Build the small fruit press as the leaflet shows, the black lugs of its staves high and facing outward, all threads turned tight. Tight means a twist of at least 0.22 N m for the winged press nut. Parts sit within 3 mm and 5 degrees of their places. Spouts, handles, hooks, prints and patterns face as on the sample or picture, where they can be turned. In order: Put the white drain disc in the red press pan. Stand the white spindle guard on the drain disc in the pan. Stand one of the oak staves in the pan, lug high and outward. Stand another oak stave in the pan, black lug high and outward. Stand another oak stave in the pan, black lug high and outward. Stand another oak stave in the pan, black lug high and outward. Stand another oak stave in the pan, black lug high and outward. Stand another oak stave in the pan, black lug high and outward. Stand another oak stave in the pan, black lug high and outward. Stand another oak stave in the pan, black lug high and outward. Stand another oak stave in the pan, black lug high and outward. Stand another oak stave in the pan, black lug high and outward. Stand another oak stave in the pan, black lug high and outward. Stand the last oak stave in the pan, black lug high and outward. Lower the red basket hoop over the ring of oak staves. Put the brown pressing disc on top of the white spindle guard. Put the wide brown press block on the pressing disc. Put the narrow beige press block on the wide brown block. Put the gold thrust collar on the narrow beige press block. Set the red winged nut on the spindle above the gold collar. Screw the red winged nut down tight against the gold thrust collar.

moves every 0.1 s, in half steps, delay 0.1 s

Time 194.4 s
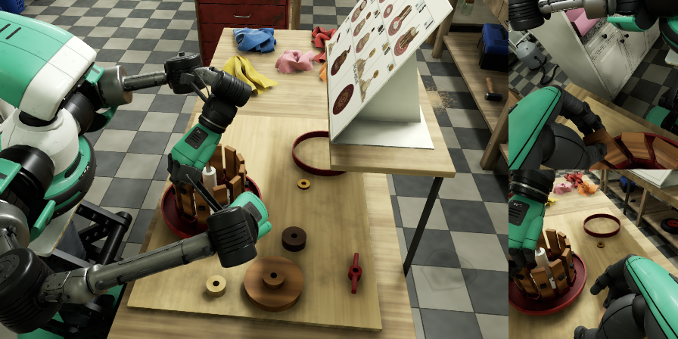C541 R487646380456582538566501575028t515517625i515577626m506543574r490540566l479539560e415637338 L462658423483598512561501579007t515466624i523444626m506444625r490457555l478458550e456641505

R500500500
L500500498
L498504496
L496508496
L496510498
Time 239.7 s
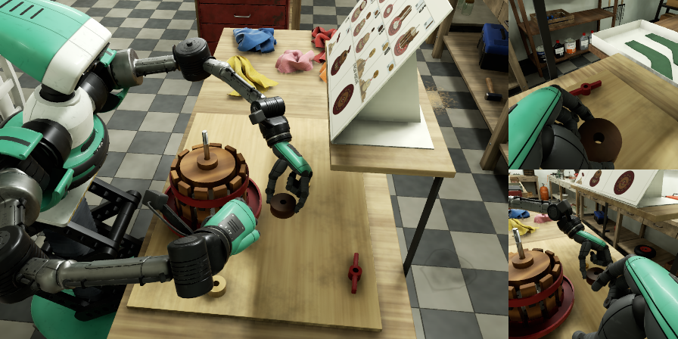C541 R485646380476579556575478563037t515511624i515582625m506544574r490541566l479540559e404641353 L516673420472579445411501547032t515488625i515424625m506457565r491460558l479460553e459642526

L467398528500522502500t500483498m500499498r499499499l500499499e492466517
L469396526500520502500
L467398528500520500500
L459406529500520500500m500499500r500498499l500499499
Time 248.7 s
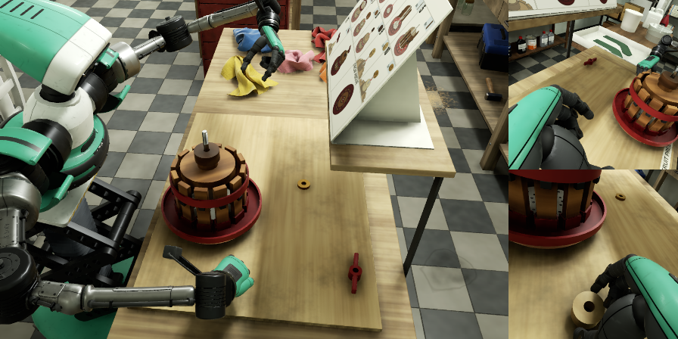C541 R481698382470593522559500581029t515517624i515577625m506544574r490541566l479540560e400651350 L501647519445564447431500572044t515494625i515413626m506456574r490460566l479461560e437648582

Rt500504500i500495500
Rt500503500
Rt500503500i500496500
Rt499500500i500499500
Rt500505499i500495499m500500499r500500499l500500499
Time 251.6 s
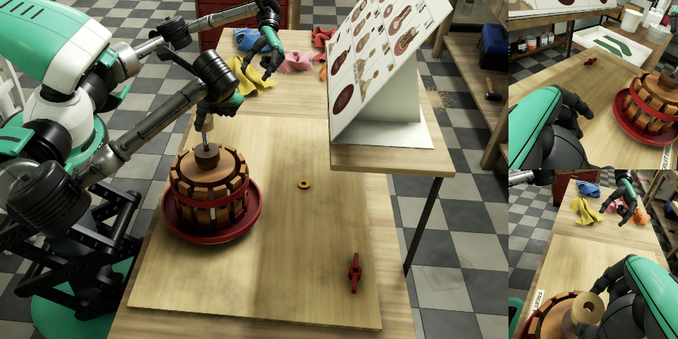C541 R474631438465593513537500593021t515522624i516570625m506545563r490542556l478541552e420623371 L501647519445564447431500572044t515494625i515413626m506456574r490460566l479461560e437648582

hold
hold
hold
R500502500
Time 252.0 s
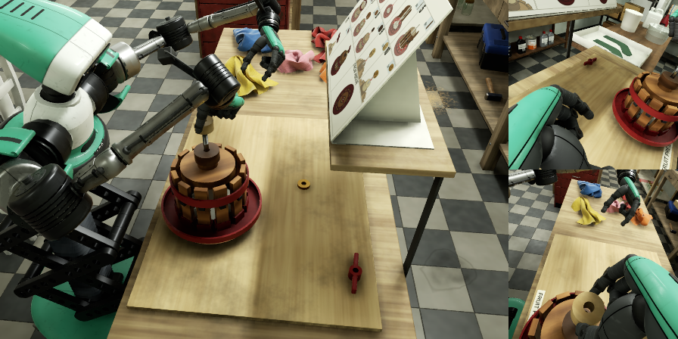C541 R474632439465593514536500593021t515522624i516570625m506545563r490542556l478541552e420624370 L501647519445564447431500572044t515494625i515413626m506456574r490460566l479461560e437648582

R500506500500500498500
R500508500
R500508500
R500510500
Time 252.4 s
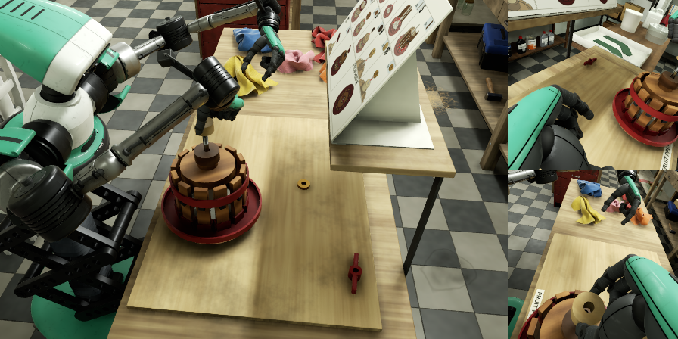C541 R474634439465593514536500593021t515522624i516570625m506545563r490542556l478541552e419624370 L501647519445564447431500572044t515494625i515413626m506456574r490460566l479461560e437648582

R498510500
R498508500
R500508500
R500506500
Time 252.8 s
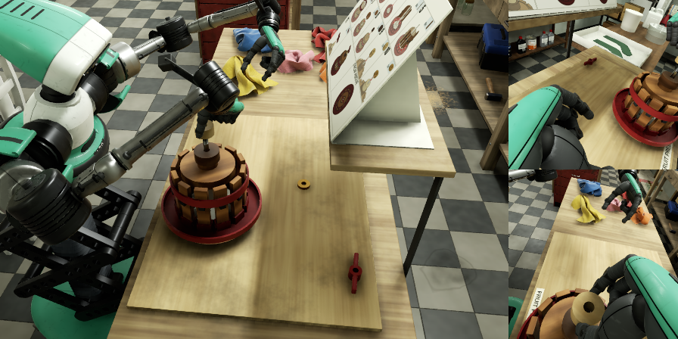C541 R474636439465593514536500593021t515522624i516570625m506545563r490542556l478541552e419625369 L501647519445564447431500572044t515494625i515413626m506456574r490460566l479461560e437648582

hold
hold
hold
R498514500
R498530500
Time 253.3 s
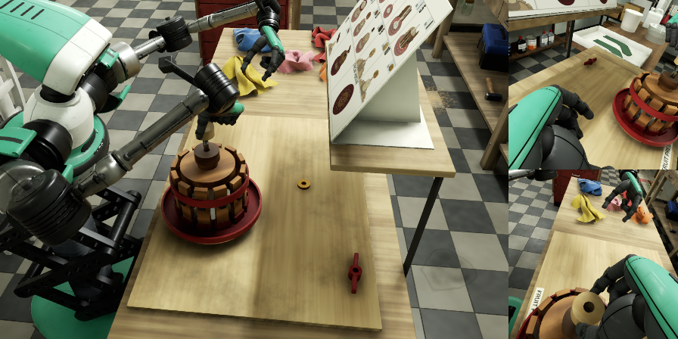C541 R474637439466593514536500593021t515522624i516570625m506545563r490542556l478541552e419625369 L501647519445564447431500572044t515494625i515413626m506456574r490460566l479461560e437648582

R500542500
R500544500e495512489
R498538500
R498524500
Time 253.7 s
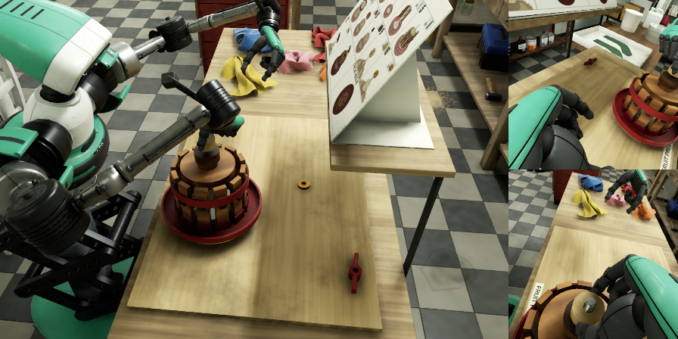C541 R474645439465593514536500593021t515522624i516570625m506545563r490542556l478541552e419628366 L501647519445564447431500572044t515494625i515413626m506456574r490460566l479461560e437648582

R498512500
R500504500
hold
hold
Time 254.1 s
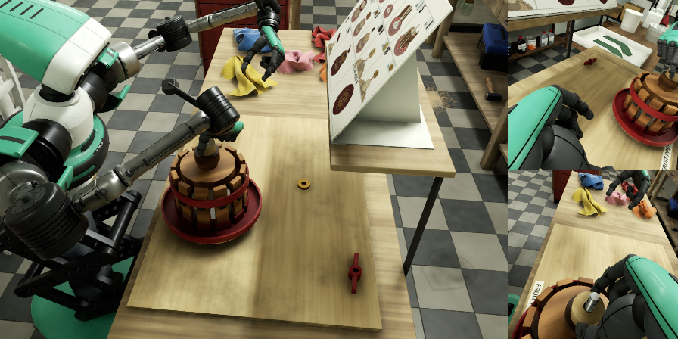C541 R474647439466593514536500593021t516522624i516570625m506545563r490542556l478541552e418630365 L501647519445564447431500572044t515494625i515413626m506456574r490460566l479461560e437648582

hold
Lt500502500i500497500
Lt500508500i500491500
Lt500514499i500485499
Lt501516498i501485498
Lt500511498
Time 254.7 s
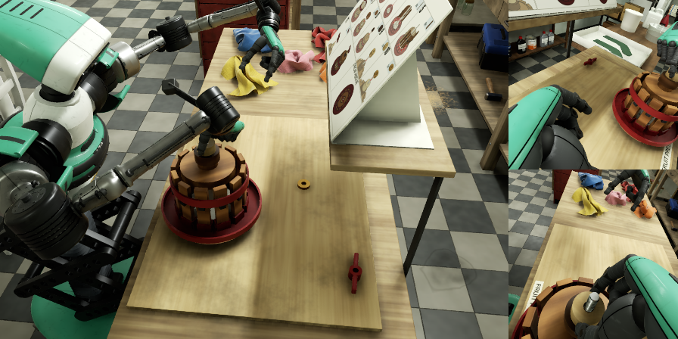C541 R474647439466593514536500593021t516522624i516570625m506545563r490542556l478541552e418630365 L501647519445564447431500572060t515504624i514400625m506456574r490460566l479461560e437648582

Lt500506499
hold
hold
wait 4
Rt500507499i500494499 L505494489502500496500t500490502i500510502
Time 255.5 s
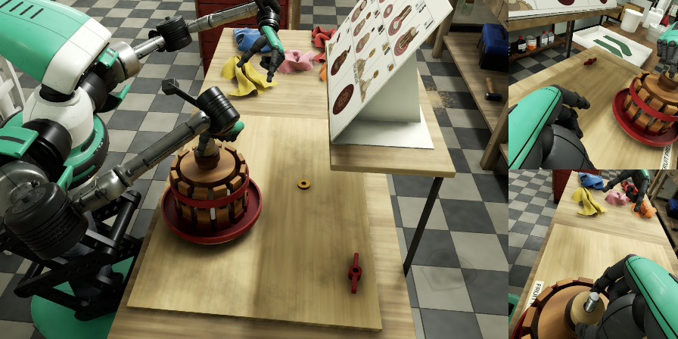C541 R474647439466593514536500593021t516522624i516570625m506545563r490542556l478541552e418630365 L501647519445564447431500572072t515512623i515394624m506456574r490460566l479461560e437648582

Rt500501500i500499500 L513494476505502493500t500484501i500516501
Rt500499500i500501500 L525516453513502487500t500485499i499516497
R502498498t500498500i500501500 L535544436518502480500t500489494i500512491
R515484492t500498500i500502500 L540562425520504478500t500490488i500511484
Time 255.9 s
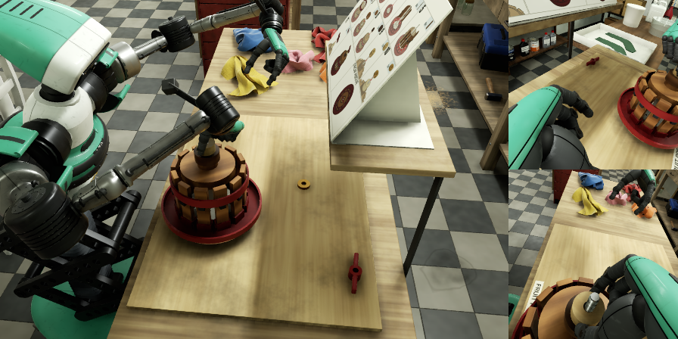C541 R474648439466593514536500593023t516520624i515572625m506545563r490542556l478541552e418630365 L505649512449571452431500573047t515496623i515412623m506456574r490460566l479461560e439647579

R530468483t500497500i500502500 L540564423520504478500t501489484i501509486
R540462459504506500500t500494500i500506500m500499504r500499502l500499502 L540566423519502476500t500495491i500503493e530498462
R541468431508514501500t500495500m500498507r500499506l500499504 L540568423521502475500t500497495i500500499e530496458
R528484404512520503500i500504500m500499509l500499503 L540566421521502475500t499497499i500502500r500500499l500500499e529498455
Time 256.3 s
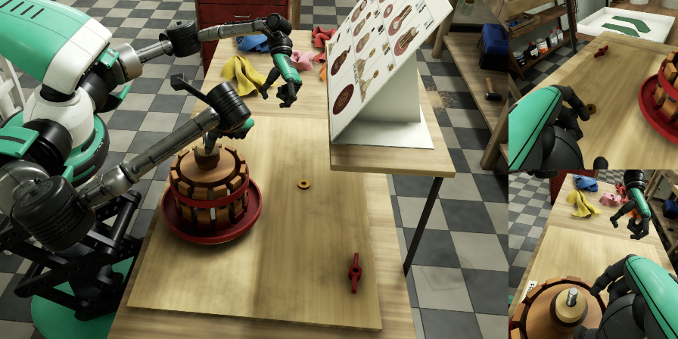C541 R481642434466593516539498592029t515516624i515576626m506544565r490541558l478541553e420628368 L514663497461584464433501575031t516486609i516422609m506456574r490460566l479461560e446647572

R512504390517524504500t500499500l501498503 L540566421519502476500t500499498i500501499r499500500l501500500e531502450
R503514385519526504500m500501505r500500502l501498503 L542566423519502476500t500498499i500501499
R502516387519526504500r500500502e451528457 L542568423521502475500t501495499i501504499m500500498r500500498l500499498
R504514389517526504500m500500502r500500502 L540568423521502475500t500499500i500500499m500500501r501500500l500499500
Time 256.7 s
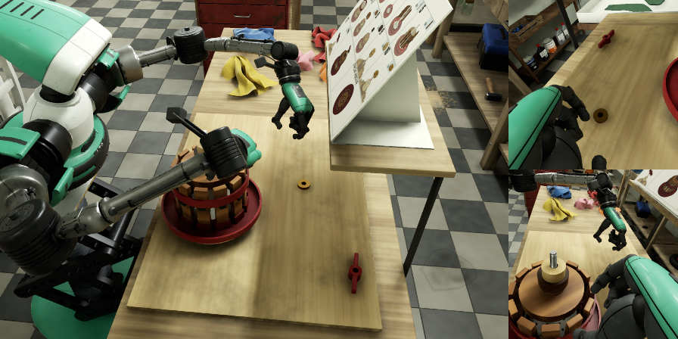C541 R484642412468589533554489583032t515514624i515579626m506544573r490541563l478539557e414634361 L523678482475594478435500576029t515484608i516423608m506456574r490460566l479461560e453648561

R504514389517526506500r500500502l501500502 L540568425519502476500t500501499m500500501l500500501
R504516393517524506500r500500502 L538568427519502476500r500500501l500501501
R503514401515522504500 L535566436518502478500i500499500
R501510419510518503500l500501501 L522560459510502485500
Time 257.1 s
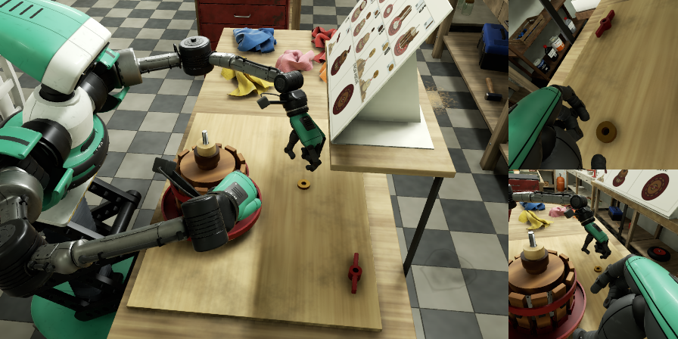C541 R485645390472582550569481570032t515514624i515579626m506544574r490541565l479538559e406639355 L532692467490599492437500578028t516483607i516423607m506456574r490460566l479461560e458649546

R500506442508514503500 L510550483
R501502472504508502500 L504528498
hold
hold
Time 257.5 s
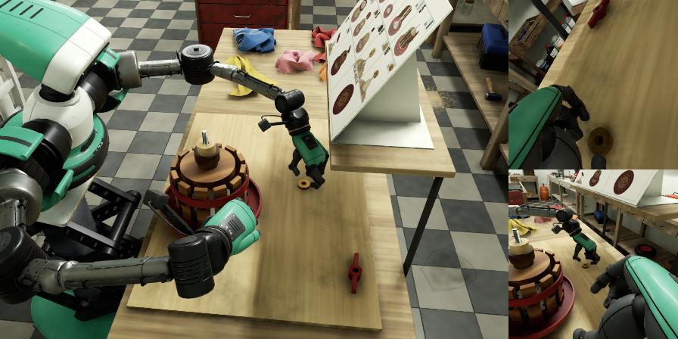C541 R485646379475579556575479563032t515514624i515579626m506544574r490541566l479539560e404642353 L534700463494600495437500578029t516484607i516423607m506456574r490460566l478461559e459653540

hold
L500504500
L500510502502500500500t500499500i500501500
L498514502
L498516502e500498502
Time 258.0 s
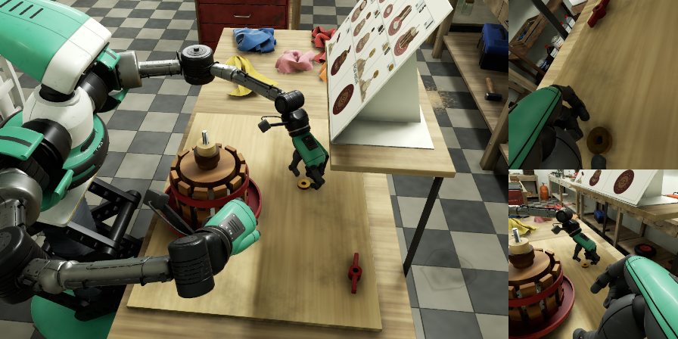C541 R485646379475579556575479563032t515514624i515579626m506544574r490541566l479539560e404642353 L534701463495600496437500578029t516483607i516423607m506456574r490460566l478461559e459653540

Re496494500 L500514500e498496502
L500508500e500502502
hold
hold
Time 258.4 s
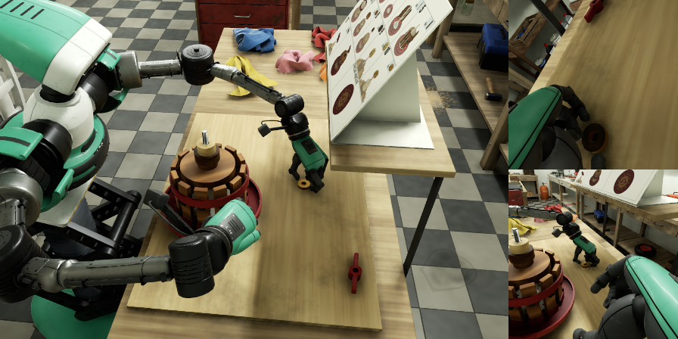C541 R485646380475579556575479563032t515514624i515579626m506544574r490541566l479539560e404641353 L534704463495600496437500578027t516483607i516424607m506456574r490460566l478461559e460653540

hold
hold
hold
L500502500
hold
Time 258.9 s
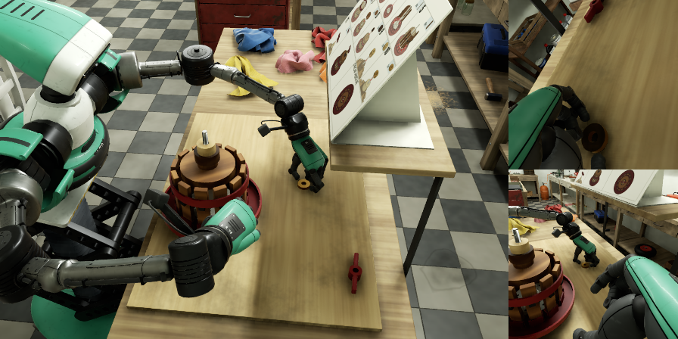C541 R485646380475579556575479563032t515514624i515579626m506544574r490541566l479539560e404641353 L534704463495600496437500578027t516483607i516424607m506456574r490460566l478461559e460654540

L500502500
L498502500
hold
hold
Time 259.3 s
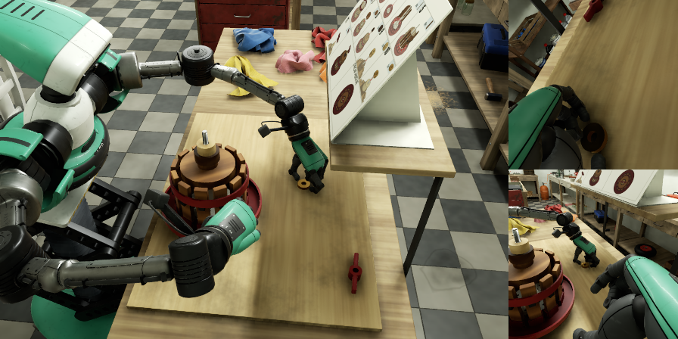C541 R485646380475579556575479563032t515514624i515579626m506544574r490541566l479539560e404641353 L534705463495600496437500578027t516483607i516424607m506456574r490460566l478461559e460654540

hold
Lt501495500i500505501
L500502500
Li501505500
Lt501498500i501505500
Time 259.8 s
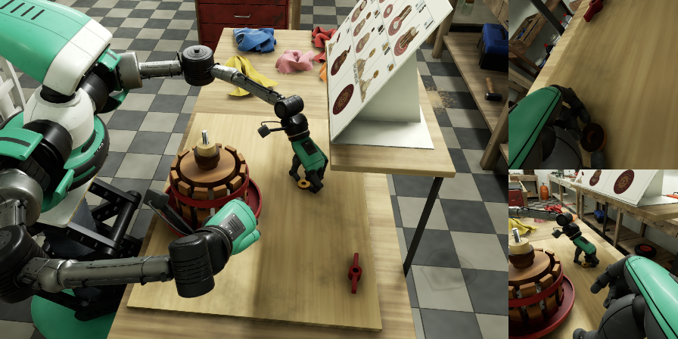C541 R485646379475579556575479563032t515514624i515579626m506544574r490541566l479539560e404641353 L534705463495600496437500578022t516479607i516427608m506456574r490460566l478461559e460654540

L498504502i501505500
Lt500503500i501505500
Lt500502500i500501500
Lt500498499i500502499m500500499
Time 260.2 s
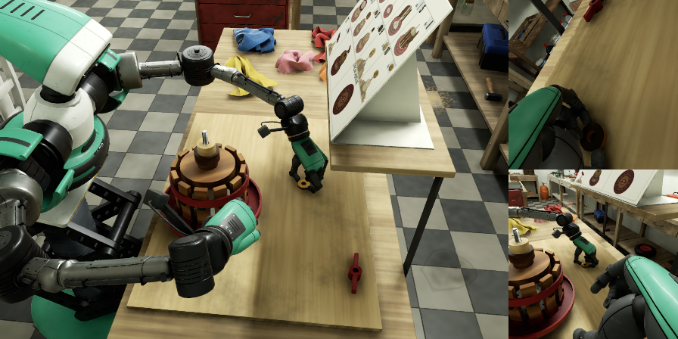C541 R485646379475579556575479563032t515514624i515579626m506544574r490541566l479539560e404641353 L534705463495600496437500578020t517479607i517431608m506456574r490460566l478461559e460654540

Lt500495499i500503499m500500497r500500497l501500497
Lt500496499
Lt500496499i500504499m500500497r500500497
Lm500500497r500500497l501499497
Lm500500497r500500497
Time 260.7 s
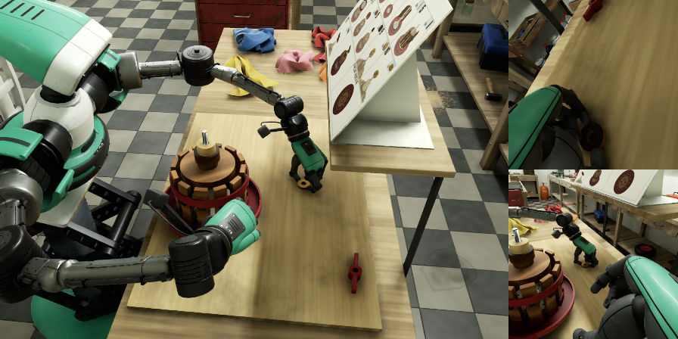C541 R485646380475579556575479563032t515514624i515579626m506544574r490541566l479539560e404641353 L534705463495600496437500578017t517477606i517431607m506456571r490460563l479461557e460654540

Lm500500497
Lm500500497r500499497l500499498
L500498500
L500492500m500500497
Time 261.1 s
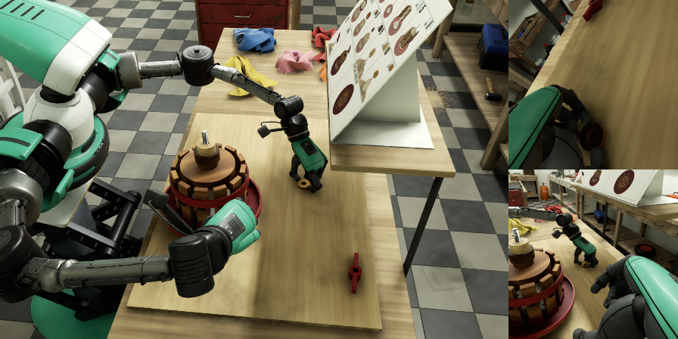C541 R485646380475579556575479563032t515514624i515579626m506544574r490541566l479539560e404641353 L534705463495600496437500578017t517476606i517431607m506456567r490460559l479460554e460654540

L500486500m500499498r499499499l500499499
L500480500
L500470500
L498454500
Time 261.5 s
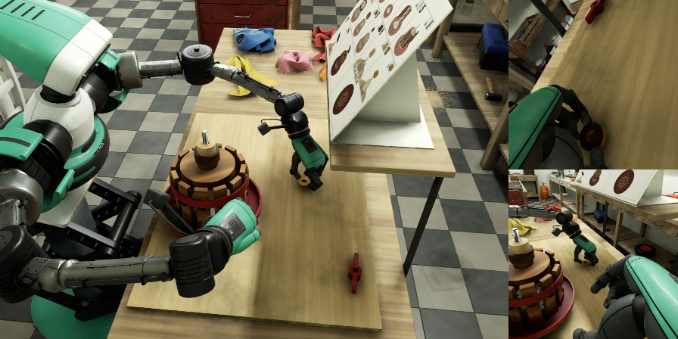C541 R485646380475579556575479563032t515514624i515579626m506544574r490541566l479539560e404641353 L534703463495600496437500578017t517476606i517431607m506455565r490459558l479459552e460653540

L487438495500502500500
L473422489500506500500e495462509
L454416481500512500500e493454511
L439416475500516500500
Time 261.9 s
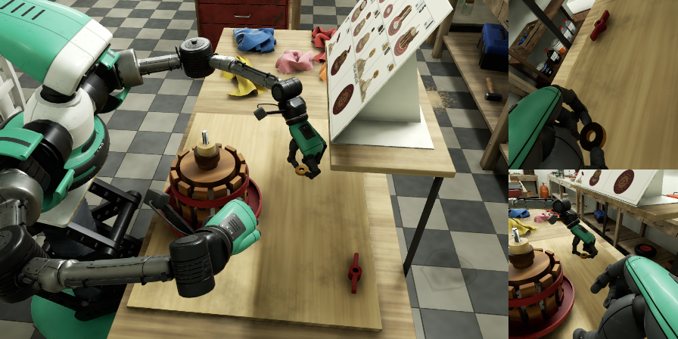C541 R486646380475579556575479563032t515514624i515579626m506544574r490541566l479539560e404641353 L531689462495600496440500580017t517476606i517431607m506455565r490459558l478459552e459648541

L430420472500518500500
L430420472500518502500
L430418472500518502500
L430420472500516502500
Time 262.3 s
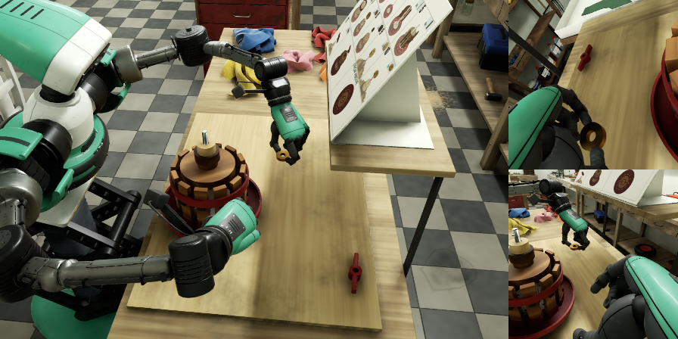C541 R485646380475579556575479563032t515514624i515579626m506544574r490541566l479539560e404641353 L517672456494600497450500587017t517476606i517431607m506455565r490459558l478459552e457640544

L432418471498516500500e493462493
L434416471498516500500e491462491
L432418471500518500500e490462485
L430422472500518502500e488464485
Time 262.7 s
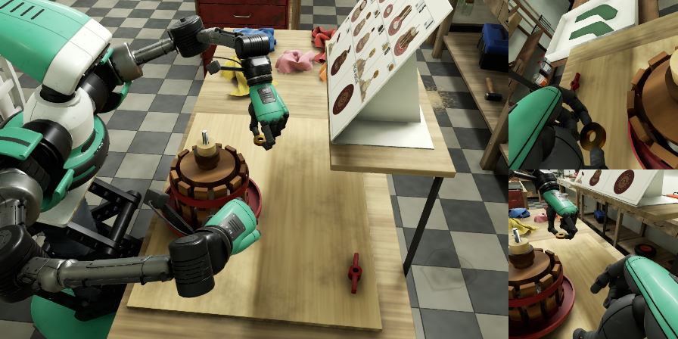C541 R485646380475579556575479563032t515514624i515579626m506544574r490541566l479539560e404641353 L501654449494600497462500593017t517476606i517431607m506455565r490459558l478459552e455631542

L424426468500518502500
L418436467500520502500
L418442465500522500500
L418452465500522500500
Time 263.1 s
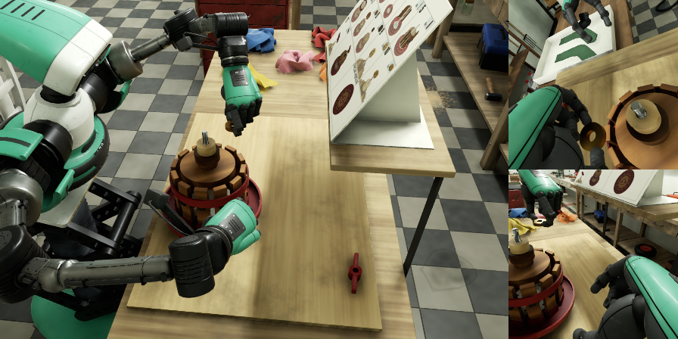C541 R485646380475579556575479563032t515514624i515579626m506544574r490541566l479539560e404641353 L487641444494600498474500596017t517476606i517431607m506455565r490459558l478459552e454626539

L432472471500516500500
L456502483500510502500
L479518492500506502500e501504506
L494514499
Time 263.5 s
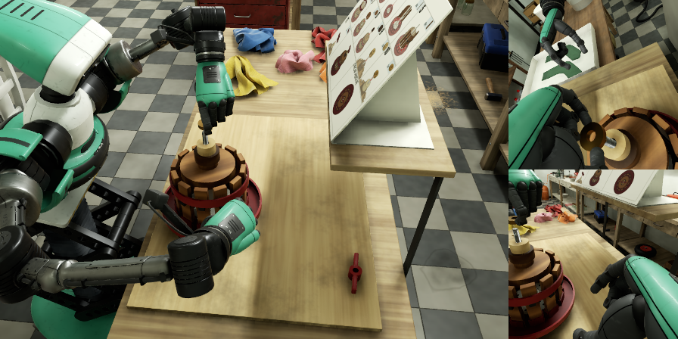C541 R485646379475579556575479563032t515514624i515579626m506544574r490541566l479539560e404641353 L474638438494600499484500599017t517476606i517431607m506455565r490459558l478459552e453623536

hold
R498500500
Li501505498r500499499
L500502500498500500500
L500506502
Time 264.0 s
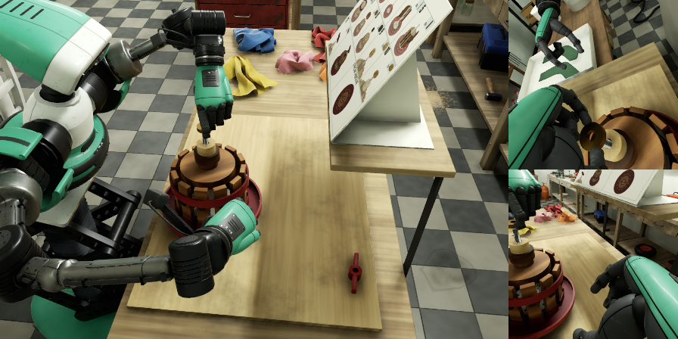C541 R485646379475579556575479563032t515514624i515579626m506544574r490541566l479539560e404641353 L474639438493600499485500599017t517476606i517431607m506455565r490458558l478459552e453624537

L498508502498500500500
L498508502498500498500
L498510500
L498510500
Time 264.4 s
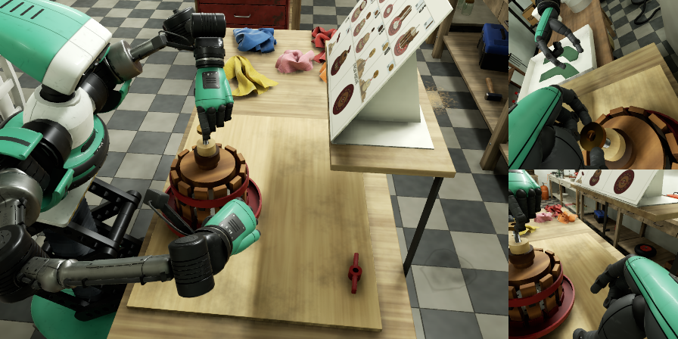C541 R485646380475579556575479563032t515514624i515579626m506544574r490541566l479539560e404641353 L474640439494600498485501599017t517476606i517431607m506455565r490458557l479459552e453625538

L498510500
L500508502498500500500
L500506502
hold
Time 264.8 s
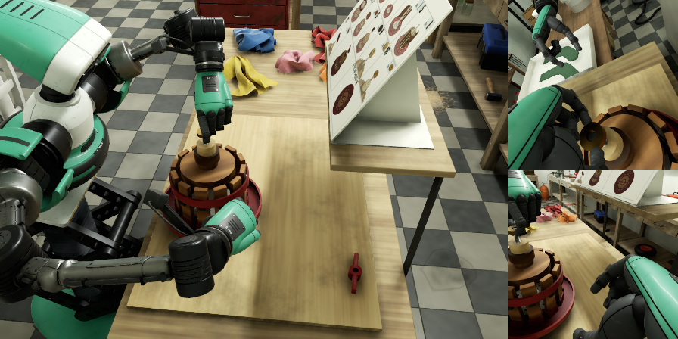C541 R485646379475579556575479563032t515514624i515579626m506544574r490541566l479539560e404641353 L474643438494600497485502599017t517476606i517431607m506455565r490458557l479459552e454626539

hold
hold
L498514498
L498526500
L500528500
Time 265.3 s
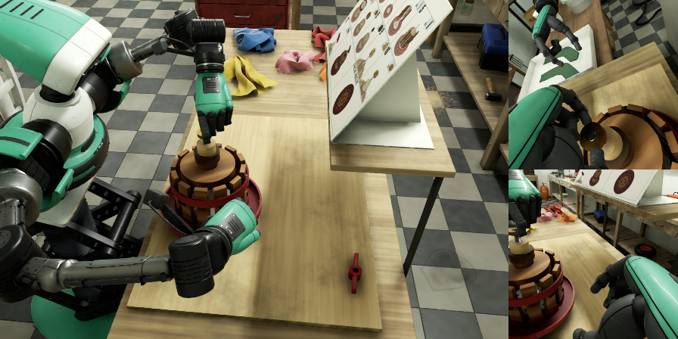C541 R485646379475579556575479563032t515514624i515579626m506544574r490541566l479539560e404641353 L474644438494600497485502599017t517476606i517431607m506455565r490458557l479459552e454627540

L500520500
L500512500
hold
hold
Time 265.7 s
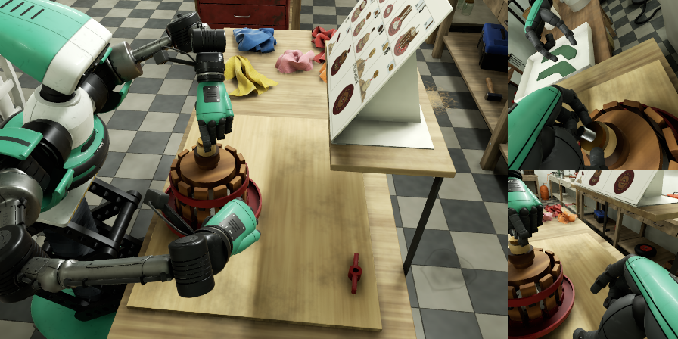C541 R485646380475579556575479563032t515514624i515579626m506544574r490541566l479539560e404641353 L474648438494600497485502599017t517476606i517431607m506455565r490458557l479459552e455629541

R506490501500504500500t500502500i500499500 Lt499499500i500503500
R516484502498510500500t500506499i500494499m500500499r500500499l500500499 Lt500500501i500501500
R535500506496520502500t500502500i500498500m499500500r500499500l501500500 Lt500501500i500499500
R551526508493532507500t500503500i500497500m499500500 L502498502t500502500i500498500
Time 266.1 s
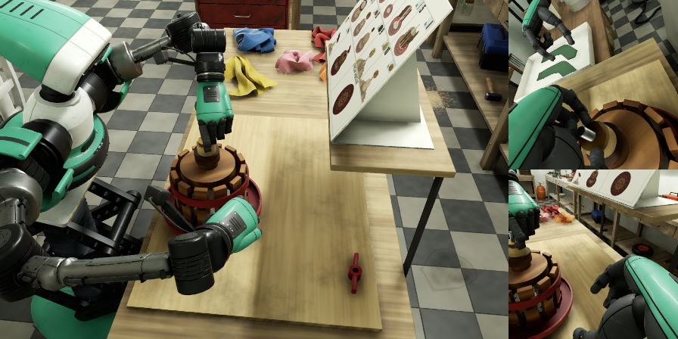C541 R487645380477579556577479561029t515516624i515577625m506544574r490541566l479539560e404640353 L474648438494600497485502599017t517476606i517431608m506455565r490458557l479459552e455629541

R564544511491540507500t499500500i500501500m500500501r500500501 L515486506t500503500i500498499
R568548513491542507500 L530468517t500504500i500497499e496486496
R570548512491544507500 L545460541496500504500t499504500i499496500m500501503r500501502l500501502
R570548514491544505500e508496503 L550462567491500509500m500501506r500501504
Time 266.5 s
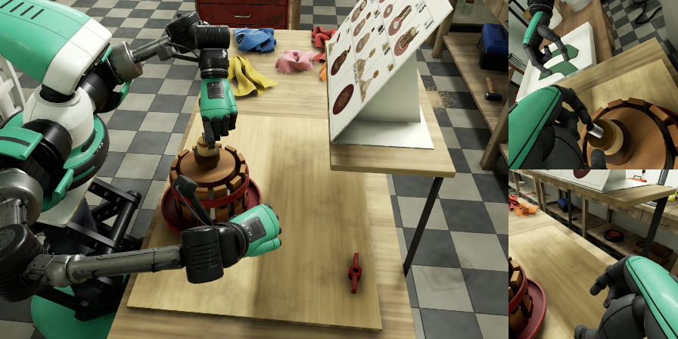C541 R500652382487581557591486540027t515518624i515576625m506543574r490540566l479539560e405641354 L477646440494600497485502599022t517479606i517428607m506455565r490458557l479459552e454628540

R572548514491544505500e513494507 L544482592484500516500m500501507l501502504
R572548516491544505500e518490514 L536500605480500518500m500500506l501502503
R570552516491546507500e524488517 L530512611480500520500r500500502l501501503
R572550514491546507500e526484521 L530510609480500520500m500500502r500500502l500501502
